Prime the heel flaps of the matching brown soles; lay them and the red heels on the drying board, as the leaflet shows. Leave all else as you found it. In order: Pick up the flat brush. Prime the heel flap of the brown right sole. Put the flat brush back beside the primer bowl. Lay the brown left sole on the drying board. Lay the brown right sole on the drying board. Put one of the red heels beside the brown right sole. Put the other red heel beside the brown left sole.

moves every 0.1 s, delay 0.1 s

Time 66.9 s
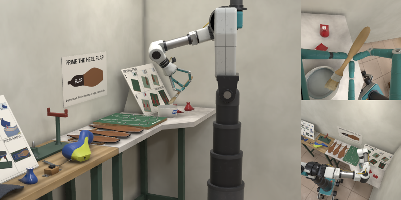C510 R553597902561574526542497410013t500484666i509507665m491507665e594514886

R491496500504503496500e478494501
R491496501504503496500e477492501
R490496501504503496500e476489501
R491495502504503497500e475490500
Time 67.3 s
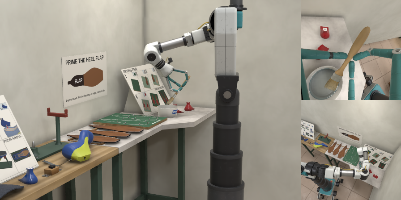C510 R550596902566570527539498408013t500484666i509507665m491507665e586514887

R494495501503503498500e484492500
hold
hold
R501499499
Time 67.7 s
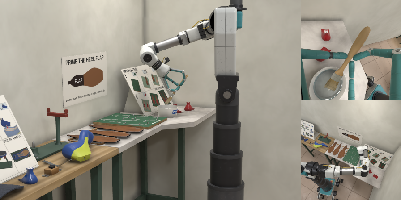C510 R548595903569567527536500407013t500484666i509507665m491507665e580511887

hold
hold
R501501499
R500504500
R500511500
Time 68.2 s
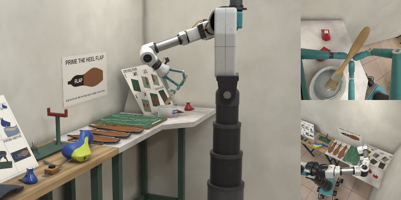C510 R548596903569567527536500407013t500484666i509507665m491507665e580511887

R500517501499500501500
R500522501
R500523500
R500522499
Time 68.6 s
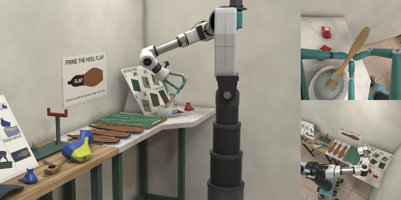C510 R548602904569568526536500407013t500484666i509507665m491507665e579513886

R501521499
R501517499
R501512499
R501507498
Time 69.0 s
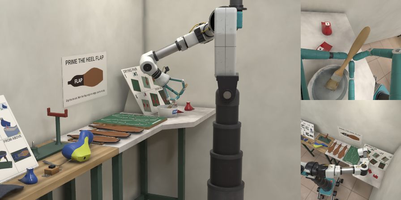C510 R548609904569568526536500407013t500484666i509507665m491507665e576516886

hold
hold
hold
hold
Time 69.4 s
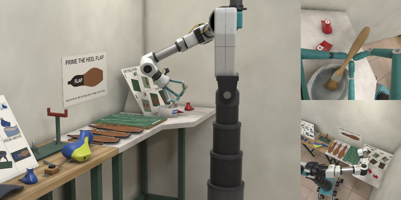C510 R548611904569568526536500407013t500484666i509507665m491507665e576517885

hold
hold
R501498499
hold
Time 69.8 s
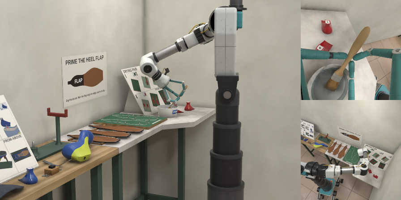C510 R548611904569568526536500407013t500484666i509507665m491507665e576516885

hold
R501493499
R501487499
R501477499
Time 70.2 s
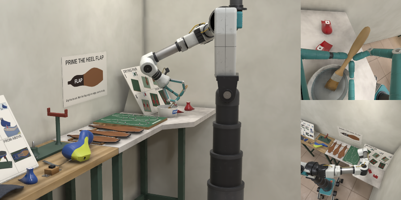C510 R548610904569568526536500407013t500484666i509507665m491507665e576516885

R500470497
R499466491500502499500
R497467482500505499500
R493471468500510499500e488490500
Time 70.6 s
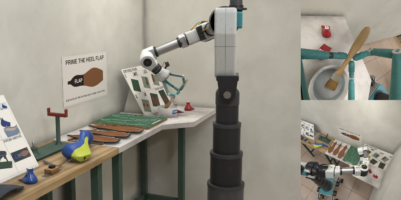C510 R547600903569568525535500406013t500484666i509507665m491507665e579513886

R489476456499513499500e479485499
R486480446499517499500e473482498
R484482441499519499500e473485497
R480486439499520498500e471493495
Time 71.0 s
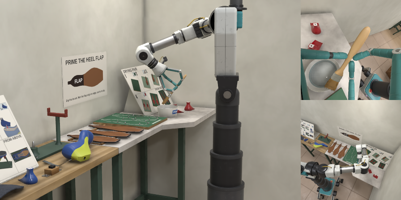C510 R544593887572568514520499402013t500484666i509507665m491507665e574509886

R474489441498520498500e468501493
R467494442498520499500e465504491
R462498444498521499500e462504489
R459501445498521499500e462505487
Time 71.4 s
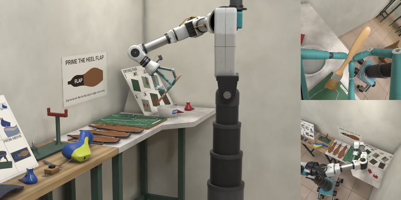C510 R534590866575566496497497400013t500484666i509507665m491507665e563507884

R458501446498521499500
R458501446498520499500
R459502445498520500500
R459501445499520500500
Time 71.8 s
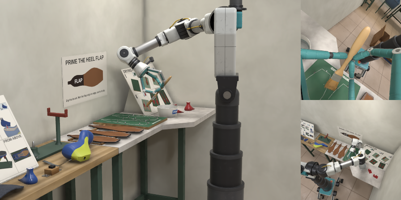C510 R519590847573565478474496404013t500484666i509507665m491507665e550510879

R459502445499520500500
R459501446499520500500
R460502445498521500500
R460501445498521500500
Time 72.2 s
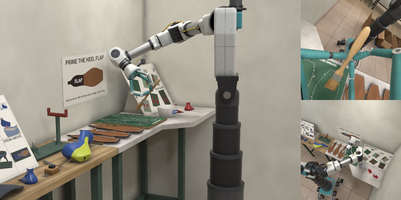C510 R505591828566564461452495412013t500484666i509507665m491507665e541514874

R461501445498521499500
R460500445498520500500e481510485
R460501445498520500500
R460501445499521500500
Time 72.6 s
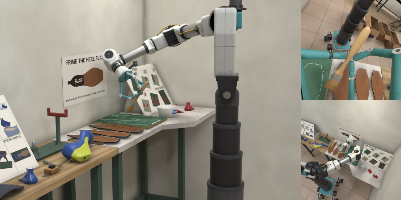C510 R490592809555563445433494426013t500484666i509507665m491507665e534519869

R461502445499521500500
R461502445499521500500
R461502445498520500500
R460501444498521500500
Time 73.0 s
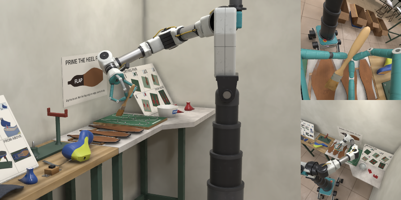C510 R475593789541562433418494444013t500484666i509507665m491507665e528522864

R460501444498521500500
R461502446499520500500
R460502450499520500500
R459504456499519500500
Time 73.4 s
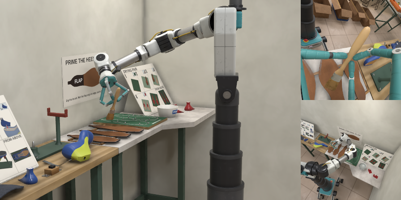C510 R460594770525560424407494464013t500484666i509507665m491507665e523526858

R458506463498518500500
R457507467498517500500
R456507469499516500500
R457507469499516500500
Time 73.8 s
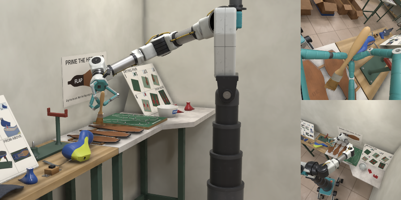C510 R444596758510558419401494484013t500484666i509507665m491507665e518530851

R459506471499516500500
R466505476499514500500
R474503482500510500500
R485502489500506500500
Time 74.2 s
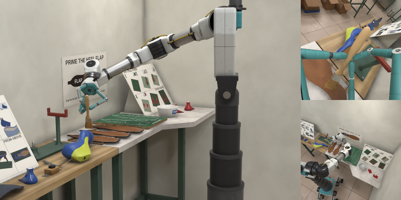C510 R430598749497557418400495501013t500484666i509507665m491507665e513533842

hold
R499500498500502501500
hold
hold
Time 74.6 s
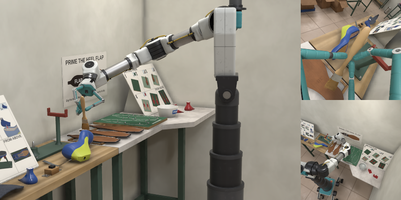C510 R427599747494557418400495505013t500484666i509507665m491507665e512534840

hold
hold
hold
R502499499
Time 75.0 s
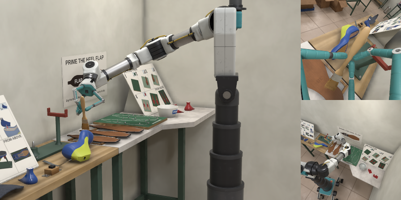C510 R427599747493557418400495505013t500484666i509507665m491507665e512534840

hold
hold
hold
R501506500
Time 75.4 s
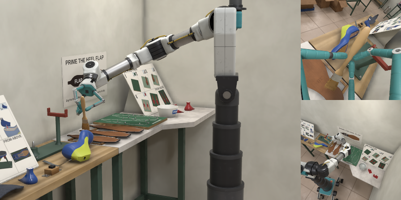C510 R427599747493557418400495505013t500484666i509507665m491507665e512534840

R501512501501499500500
R501519501
R500520500
R499518495
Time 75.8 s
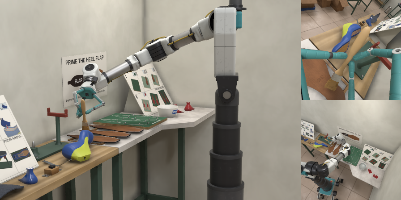C510 R427603747494558419400495504013t500484666i509507665m491507665e512536839

R499514491
R498511487
R498509485
R498507486
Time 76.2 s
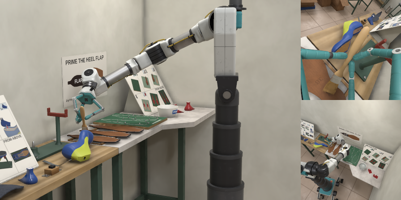C510 R426609745494558418400495504013t500484666i508507665m491507664e511539835

R499505488
R500503492
hold
hold
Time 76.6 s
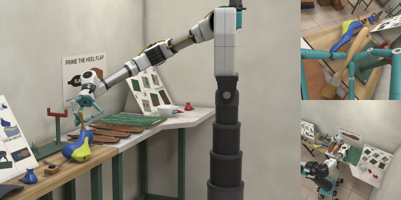C510 R425611741494558419400495504013t500484666i508507665m491507664e510541831

R501499499
hold
hold
R497497490
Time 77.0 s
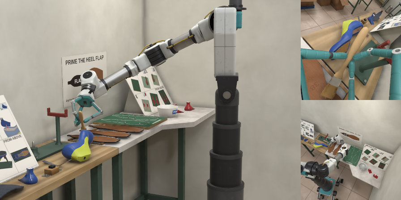C510 R425611741494558419400495504013t500484666i508507665m491507664e510541831

R493495482499500501500
R493495482
R497497492
R508498514
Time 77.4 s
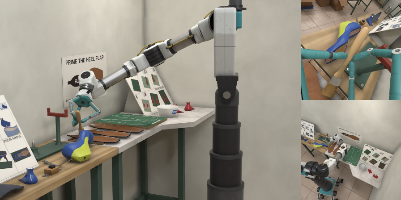C510 R423610737494557418400494504013t500484666i508507665m491507664e508541828

R514499528
R507499513
R495499486
R491499472
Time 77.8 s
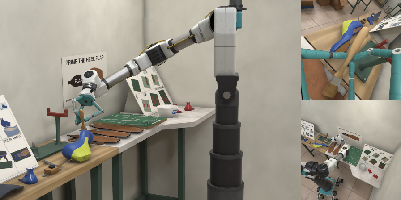C510 R426610743493557418400494504013t500484666i508507665m491507664e511541833

R494499482
R506499510
R514498528
R507499514
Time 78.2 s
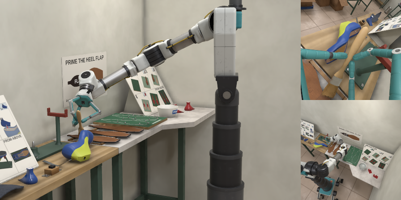C510 R424610739493557418400494504013t500484666i508507665m491507664e509541828

R496499487
R490499473
R494499483
R506499510
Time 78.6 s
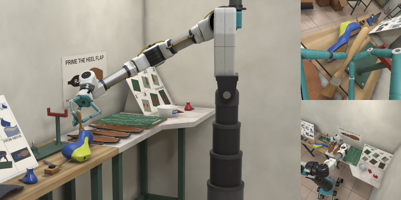C510 R424610738494557418400494504013t500484666i508507665m491507664e509541829

R514498527
R507499514
R495499487
R491499473
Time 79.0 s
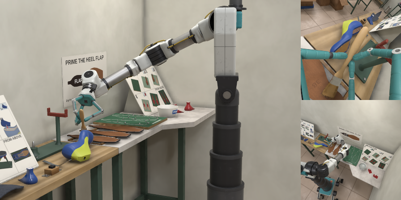C510 R426610743493557418400494504013t500484666i508507665m491507664e511541833

R494499482
R506499510
R514498527
R507499514
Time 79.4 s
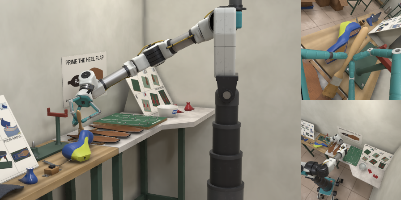C510 R424610739493557418400494504013t500484666i508507665m491507664e509541828

R495499487
R490499473
R494499482
R506499510
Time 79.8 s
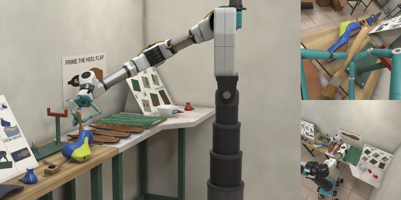C510 R423610737494557418400494504013t500484666i508507665m491507664e509541828

R513498528500501500500
R498499518500508500500
R478499495500514500500
R474499481500513500500
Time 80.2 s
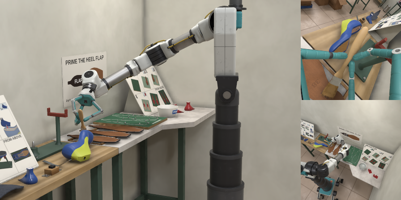C510 R424610743490557419401494509013t500484666i508507665m491507664e511541834

R484498486
R501498508
R513498528
R519499542
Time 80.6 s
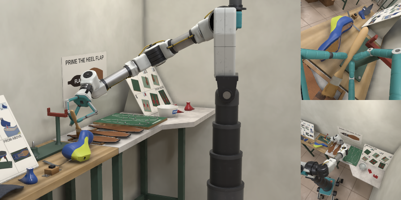C510 R418610741482557420402494518013t500484666i508507665m491507664e510541831

R520498541
R509492515
R495487485
R484493461
